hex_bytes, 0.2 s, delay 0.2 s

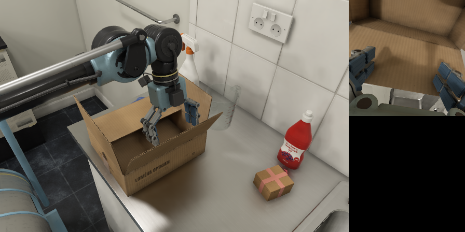R 3 536 541, 13 98 -18, 80 0 60, 120. Camera 733, 1 66 75, 100 -1 0

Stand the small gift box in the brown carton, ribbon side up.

7757FA8858038EC7FF004
